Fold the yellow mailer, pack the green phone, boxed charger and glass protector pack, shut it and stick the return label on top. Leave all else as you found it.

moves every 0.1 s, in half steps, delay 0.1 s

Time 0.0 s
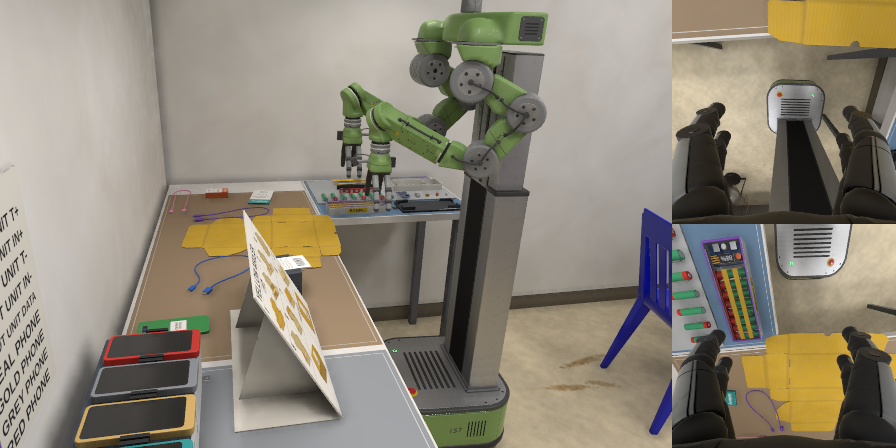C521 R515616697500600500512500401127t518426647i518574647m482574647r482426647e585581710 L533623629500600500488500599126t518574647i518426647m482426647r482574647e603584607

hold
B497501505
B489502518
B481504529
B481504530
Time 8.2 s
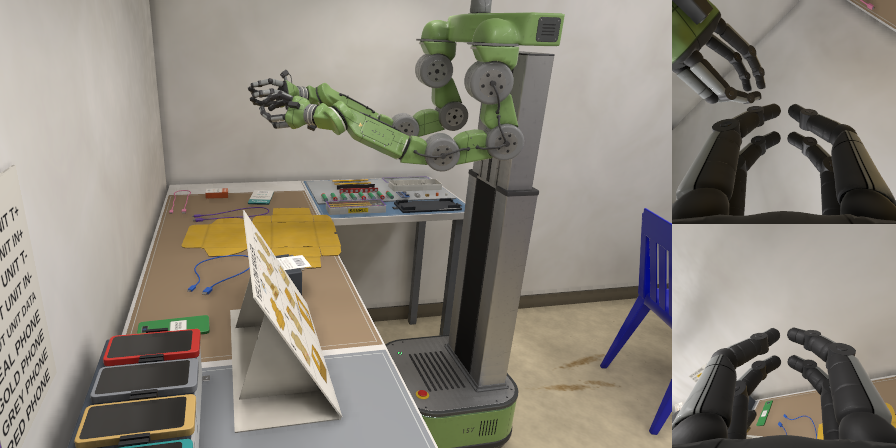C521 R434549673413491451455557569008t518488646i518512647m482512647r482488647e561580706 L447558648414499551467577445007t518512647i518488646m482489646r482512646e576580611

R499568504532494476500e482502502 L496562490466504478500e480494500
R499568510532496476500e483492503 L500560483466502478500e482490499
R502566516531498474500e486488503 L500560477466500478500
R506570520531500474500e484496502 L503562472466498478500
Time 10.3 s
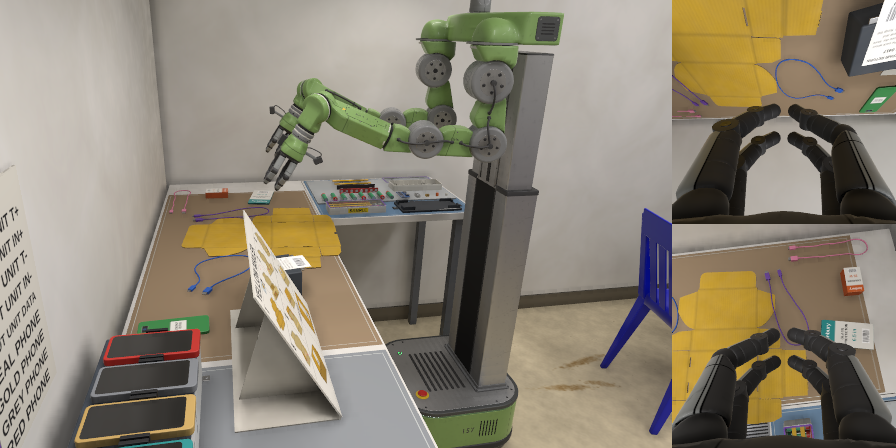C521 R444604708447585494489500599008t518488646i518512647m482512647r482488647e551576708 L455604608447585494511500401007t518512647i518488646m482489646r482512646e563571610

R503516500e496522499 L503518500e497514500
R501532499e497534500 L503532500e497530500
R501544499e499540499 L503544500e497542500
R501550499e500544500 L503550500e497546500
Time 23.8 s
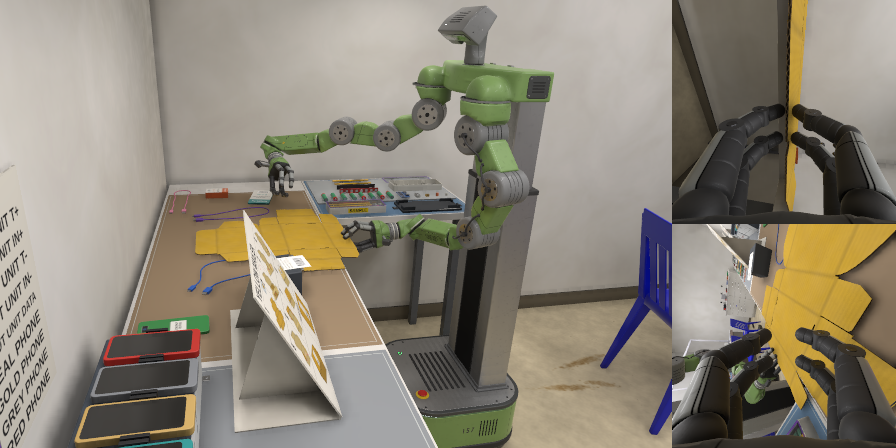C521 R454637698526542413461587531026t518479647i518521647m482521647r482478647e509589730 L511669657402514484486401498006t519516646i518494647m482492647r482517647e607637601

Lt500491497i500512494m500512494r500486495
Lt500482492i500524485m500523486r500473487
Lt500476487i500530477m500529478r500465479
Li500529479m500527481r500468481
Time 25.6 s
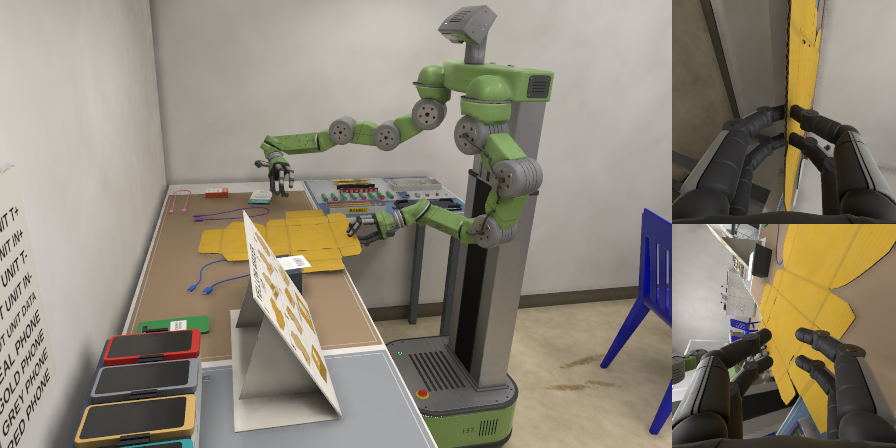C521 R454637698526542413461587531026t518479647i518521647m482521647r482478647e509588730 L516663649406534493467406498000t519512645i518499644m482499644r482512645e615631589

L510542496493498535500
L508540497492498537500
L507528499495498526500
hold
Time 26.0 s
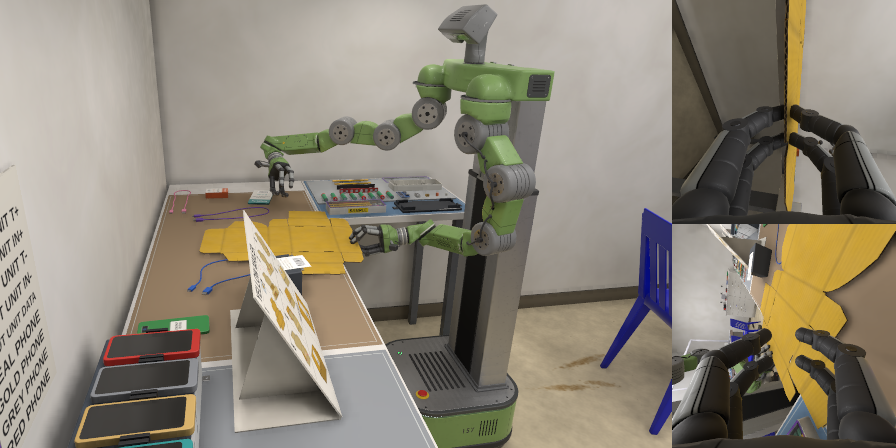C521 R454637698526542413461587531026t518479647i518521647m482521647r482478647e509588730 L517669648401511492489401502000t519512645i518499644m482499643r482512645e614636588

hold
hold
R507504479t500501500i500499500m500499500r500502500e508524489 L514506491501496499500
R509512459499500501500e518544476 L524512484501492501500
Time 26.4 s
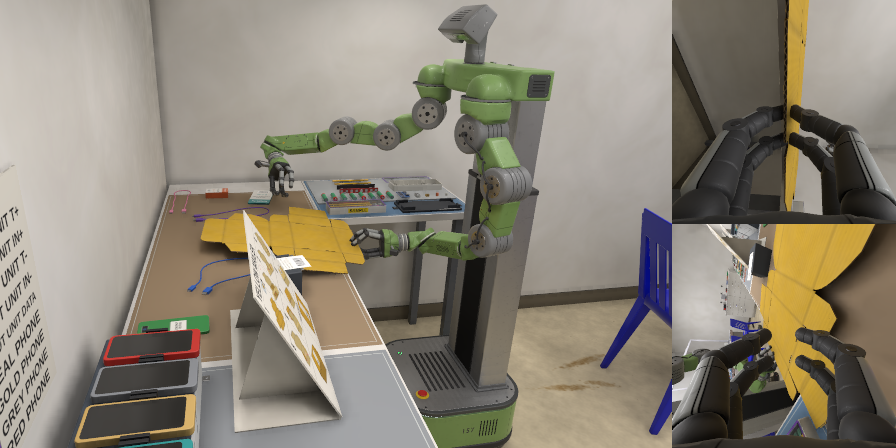C521 R454637698526542413461587531026t518479647i518521647m482521647r482478647e509588730 L518670648401506492494400502000t519512645i518499644m482499644r482512645e613638589

R514522449r500501500e522558471 L531516483503488503500r500470483e496502496
R512526453 L532516481501488504500e486506500
R511532457 L532514484501488504500
R508536463 L528516486501490504500
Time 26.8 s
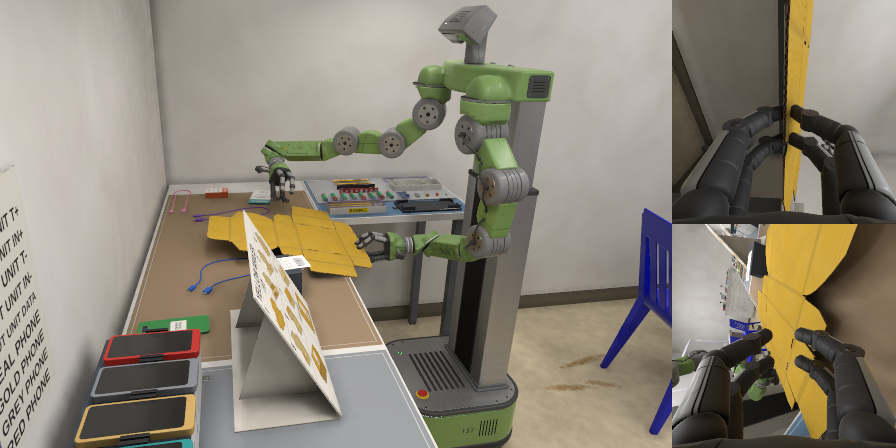C521 R456641691526542413460587530024t518480646i518520647m482520647r482480647e513598725 L522672645401504487496400501000t519512645i518499644m482499644r482512645e611639589

R508536469 L524514487503492503500
R508536472 L523512488501494501500
R508536474 L523512488500494500500
R507534476 L520510488
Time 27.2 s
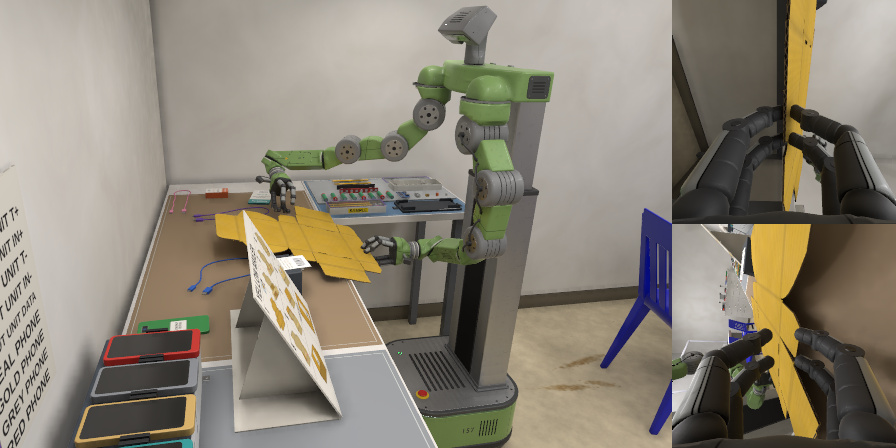C521 R457649683526542413461587530024t518480646i518520647m482520647r482480647e515605721 L528675643402500481500400500000t519512645i518499644m482498644r482512645e608640588

R506522486 L514506491503496500500
hold
hold
hold
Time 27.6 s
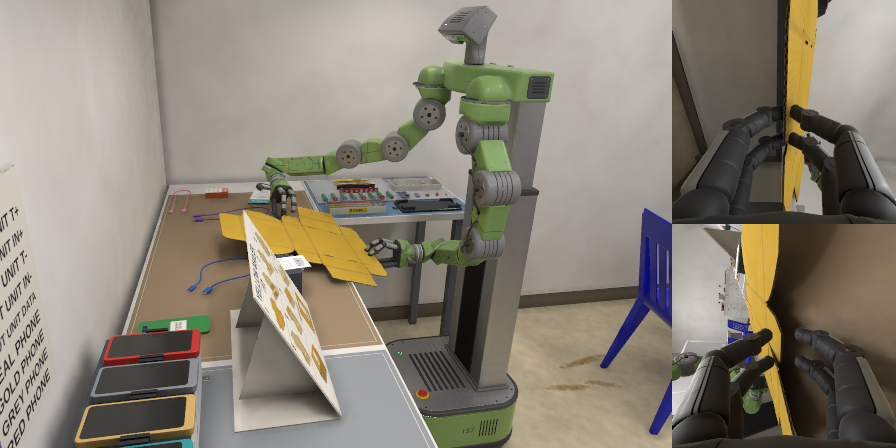C521 R458654680526542413460587530024t518480646i518520647m482520647r482480647e515608720 L531676641402499479501400499000t519512645i518499644m482498644r482512645e607640588

R511502474500502497500t500502500i500497500m500497500r500503500
R519506452t500505500i500495500m500495500r500506500e527534476 Le500498500
R521506447500502497500i500495500m500495500
R515500462t500502500i500497499m500496499r500504499
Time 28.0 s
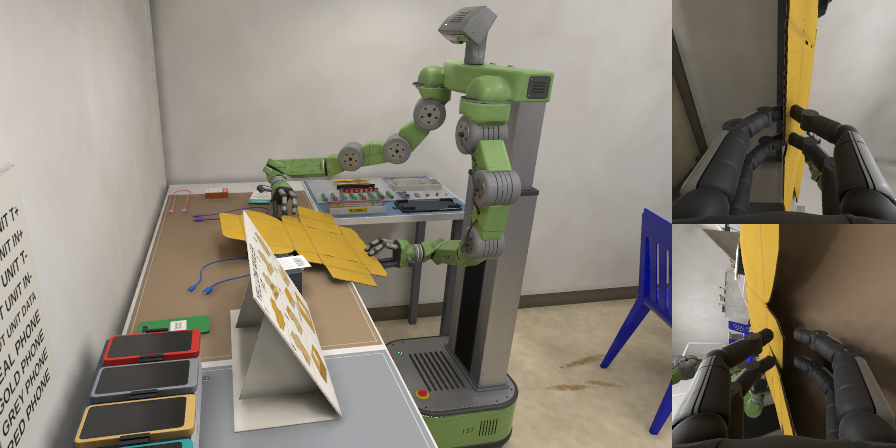C521 R459655677525542413462587531022t518481646i518519647m482519647r482481647e518611717 L531676641402499479501400499000t519512645i518499644m482498644r482512645e607640588

R508498477t500510496i500485494m500485494r500515494
Rt500503499i500496499m500496499r500505499
Rt500507497i500490496m500490496r500511496
Rt500511495i500484492m500483492r500518491
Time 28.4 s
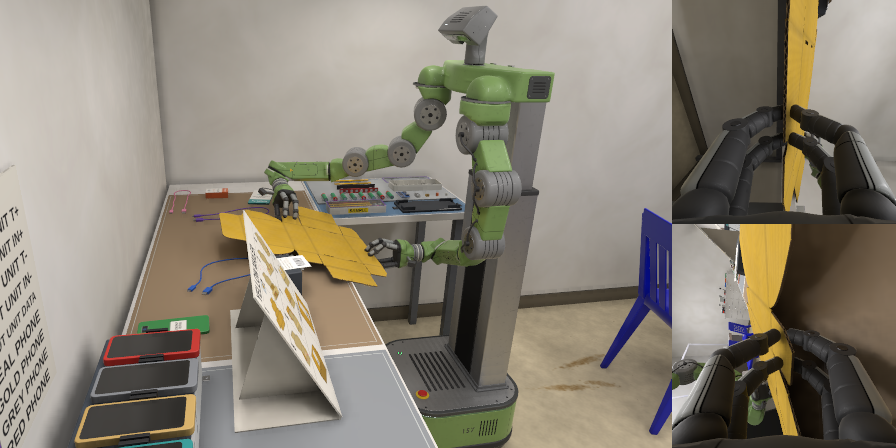C521 R461655670525542413462587531004t518489645i518509644m482509644r482491644e520614715 L531676641402499479501400499000t519512645i518499644m482498644r482512645e607640588

Rt500519490i500472483m500472483r500529482
Rt500518490m500473483r500529481
hold
hold
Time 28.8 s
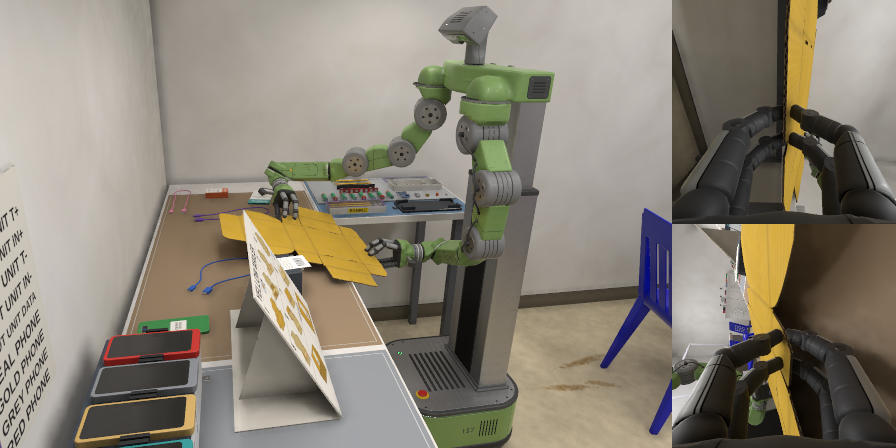C521 R461655670525541413463588531000t518493643i518507643m482506643r482493644e520614715 L531676641402499479501400499000t519512645i518499644m482498644r482512645e607640588

Ri500474484 Li500529479m500527480r500471484
Rt500516491
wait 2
R507502501494498514500 L501480499503500483500
R511502503486494528500 L501458499505502469500
R514504503482492536500 L503444500508504460500
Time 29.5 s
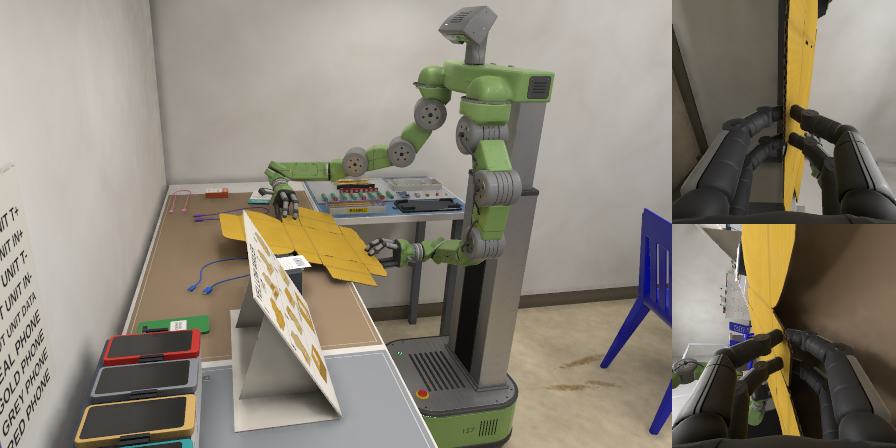C521 R461655670524541412460587529000t518493643i518507643m482506643r482493644e521615715 L531675641402503479497400499000t519512645i518499644m482498644r482512645e608639587

R517506500482492536500e516516501 L501442501508504460500e519472466
R518506498483492537500m500476485 L501446501507502465500e520484477
R518504498485492538500e517512500 L501452501505502472500e520492488
R520502500488492538500i500473484m500477486r500531480 L499470501505502483500
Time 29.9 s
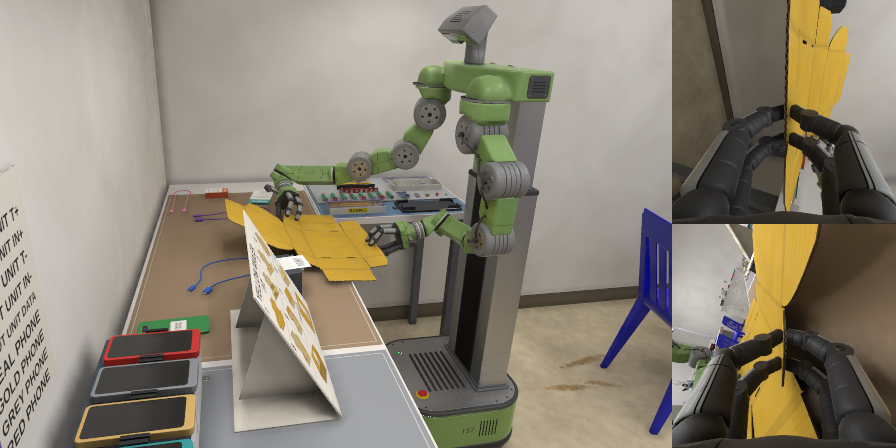C521 R463655671519535408439577517000t519494643i518507643m482505642r482492644e526619716 L532665641406530482471405495000t519511645i518499644m482499643r482512645e611633579

R518498501489492540500 L499486501
R520498503491494541500
R518496501491494541500
R518496501492492540500
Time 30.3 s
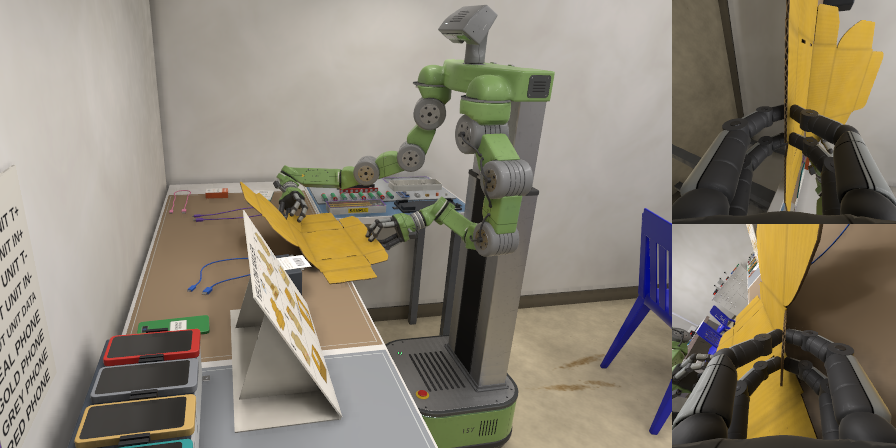C521 R466655671513533406420559509000t519494643i518507643m482504642r482492645e533623716 L532662641409538483463407492000t519511644i518499644m482499643r482512645e612632578

R518498501493492541500i500474485m500478487
R518500504493494541500
R520502503493494541500
R518502501493494541500m500478486r500532478
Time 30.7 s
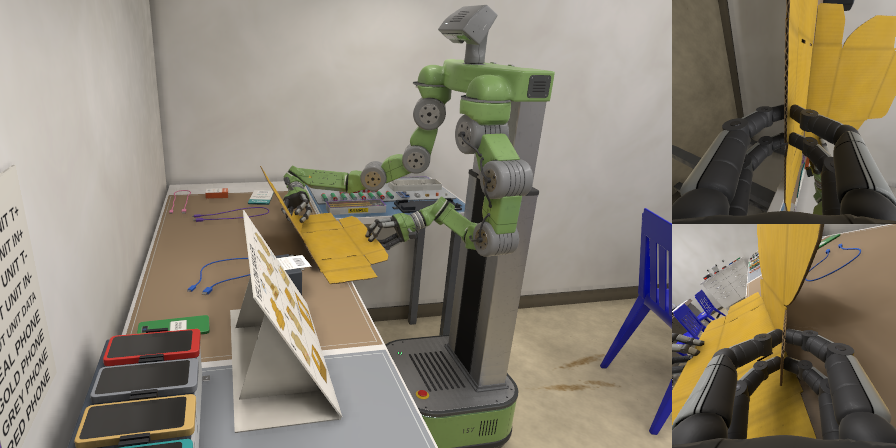C521 R468655672507530405407536504000t519494643i518507642m482504643r482491645e539628716 L532662641409537483463407492000t519511644i518499644m482499643r482512645e612632578

R518502501496492541500
R516502501495488540500 Li500530478m500527481
R510504501496484538500
R507504501495482537500t500514492i500475486
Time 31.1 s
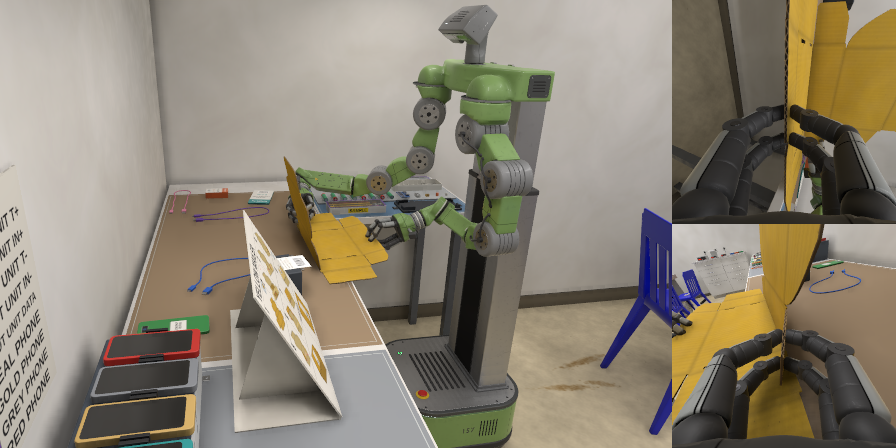C521 R471655673503526404400510499000t519494643i518507642m482504643r482491645e544632716 L532662641409537483463407492000t519511644i518499644m482499643r482512645e612632578

R506504500495480537500
R506504500496478535500
R506504500498478537500
R506502500500480537500
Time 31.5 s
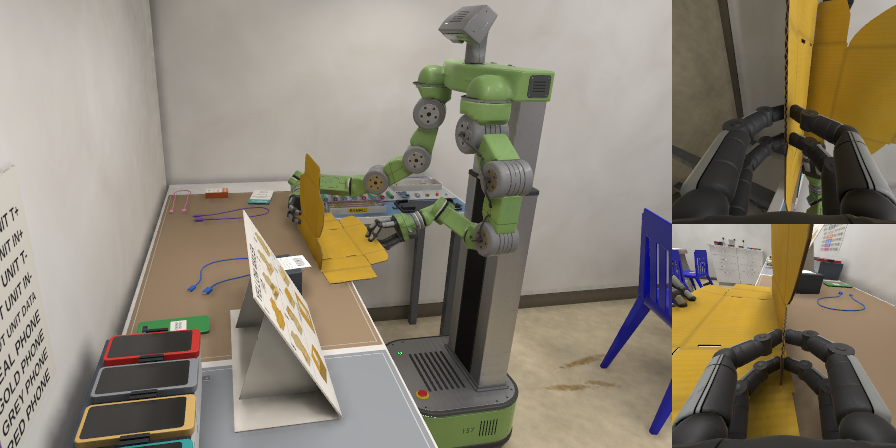C521 R472655673508522403401488489000t519494643i518507642m482504643r482491645e541631717 L532662641409537483463407492000t519511644i518499644m482499643r482512645e612633578

R506502500500482537500i500476487r500533477
R504500499502482538500
R504502499503482537500 L501498499499500499500
R503498497507480535500
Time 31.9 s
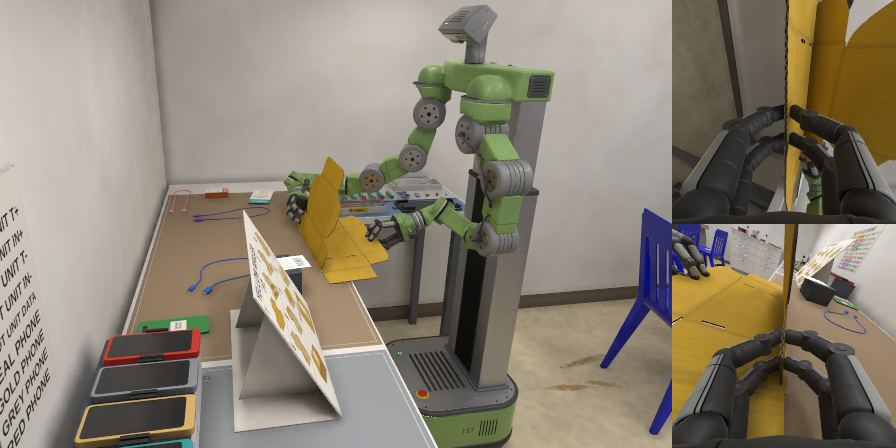C521 R473656673517523404411461475000t519494643i518506642m482504643r482492645e537630717 L532662641409537483464407492000t519511644i518499644m482499643r482512645e612633578

R501494496512478534500
R500492494516476532500
R500492492517478531500i500477489r500533476
R500490492517478531500
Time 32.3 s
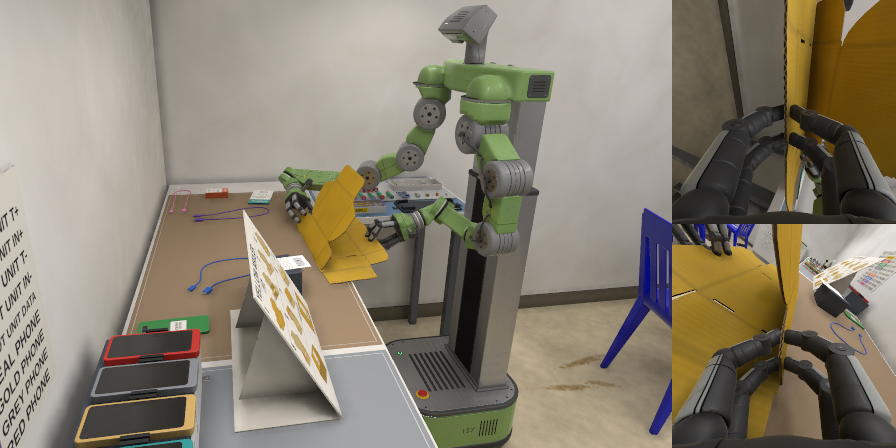C521 R473656673526532409427444460000t519493643i518506641m482505643r482492645e533626716 L531662641409537483463407493000t519511644i518498644m482499643r482512645e612633579

R501490493517478528500e489492486 Le500498500
R501490493517478528500e490484485
R501490493517478531500i500479490e494474483 Le500504500
R503488491519480532500
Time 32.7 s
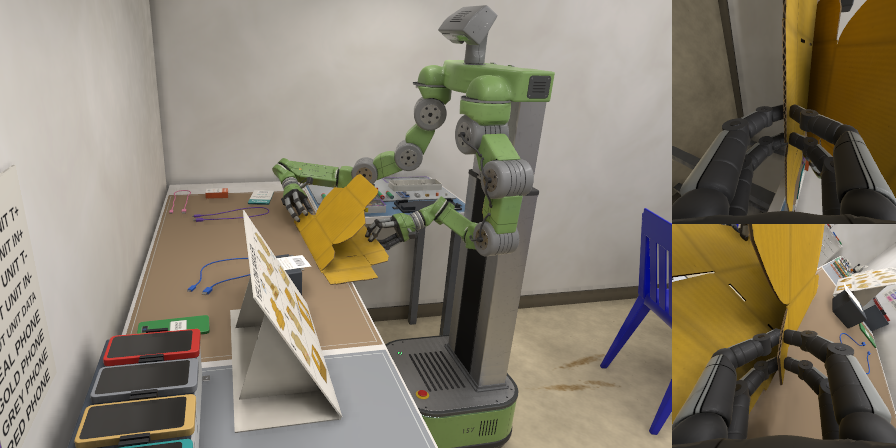C521 R473655672533546417447436444000t519493643i518505641m482505643r482492645e529623714 L532662640409538482463407493000t519511644i518498644m482499643r482512645e612632579

R507492490519480532500
R510490490522482532500
R511492489522484532500
R511492489520486534500
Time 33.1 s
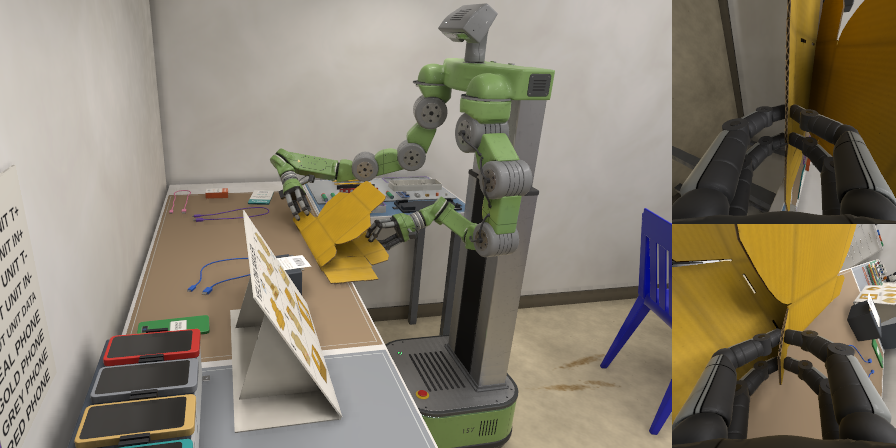C521 R474653671534562429470435430000t519493643i518506642m482505643r482492645e529617710 L532662640409538482463407493000t519511644i518499644m482499643r482512645e612633578

R513494490519486532500r500534475 Lr500472485
R510496493513492524500e527502487 Le501502501
hold
R506504497 L499496504
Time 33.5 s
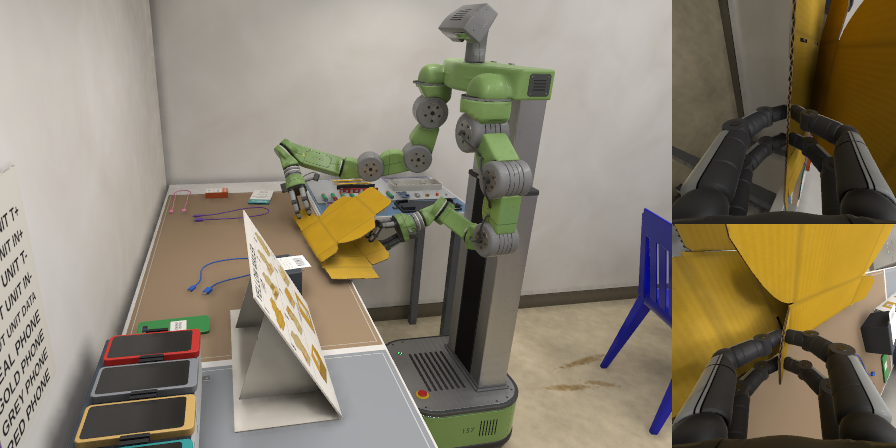C521 R475652670528575440489440420000t519494642i518507642m482504643r482492645e533616707 L532662640409538482463407493000t519511645i518499644m482499643r482511645e612633578

hold
hold
R501506501493508493500t499513494r500534474
R499508504487514482500
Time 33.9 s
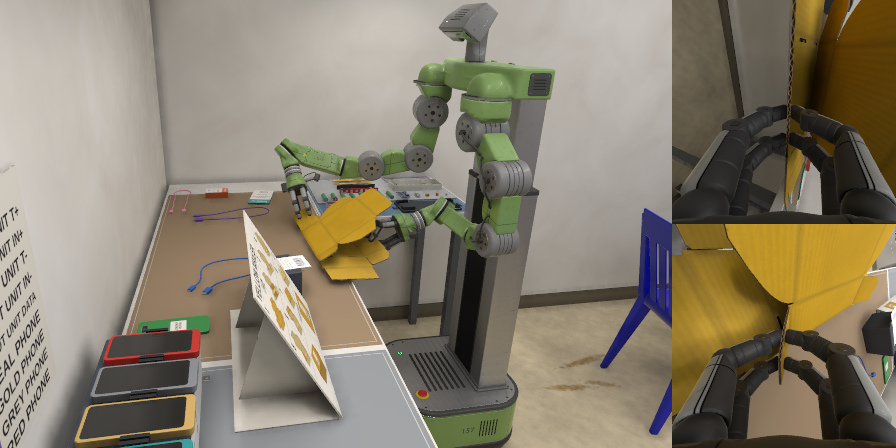C521 R475652670528575441490441420000t519494642i518507642m482505643r482492645e534615707 L532662640409538482463407493000t519511645i518499644m482499643r482511645e612633578

R497508509483520475500
R497506509483520475500
R497506509483520475500t500515492i501479490
R497506506483520475500
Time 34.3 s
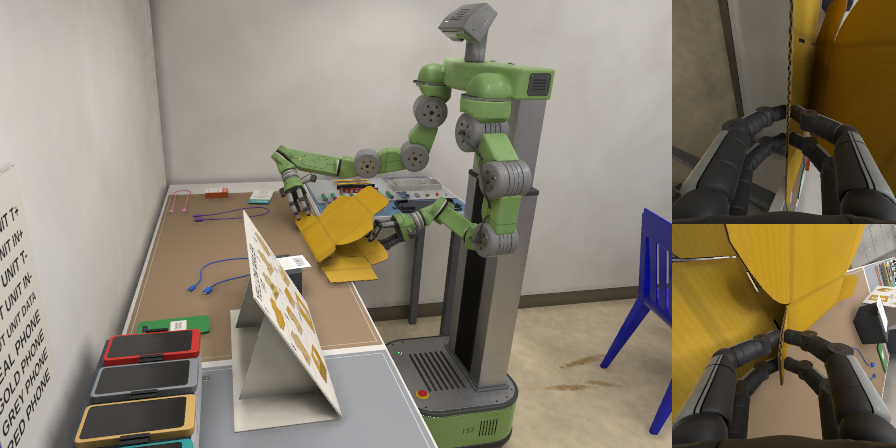C521 R474653671533563430472436428000t518493643i518506642m482505643r482492645e530614710 L531662641409538483463407493000t519511644i518499644m482499643r482512645e612633579

R497506506484524473500
R500506506487524473500
R501504507488526475500
R503504506488526475500 Lm500526482r500471483
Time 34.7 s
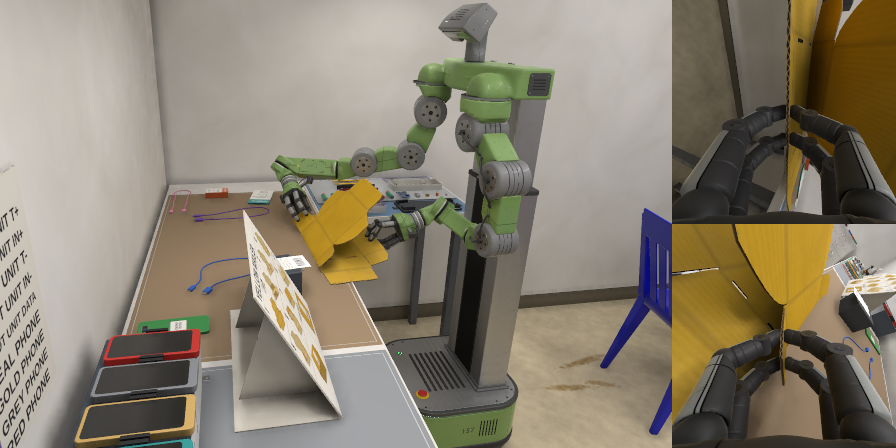C521 R473655672534548419450436441000t518493643i518506643m482506643r482493644e528614713 L531662641409537483463407493000t519511644i518499644m482499643r482512645e612633579

R504506504488526475500m500475485
R504506504488526475500
R504506504488526475500
R503504503490524473500
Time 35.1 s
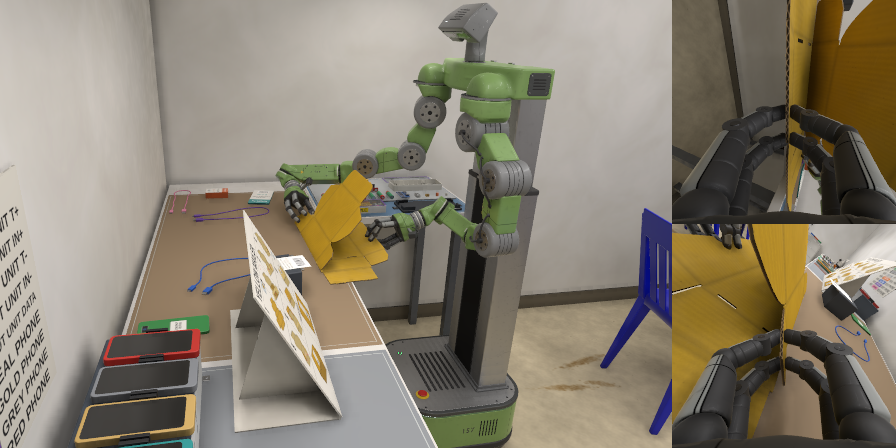C521 R473655673527534410430443457000t518493643i518506643m482506643r482493644e531617716 L531662641409537483463407492000t519511644i518499644m482499643r482512645e612633578

R501504501494522472500
R500500500500522472500
R500498500503520469500
R500498500504520467500
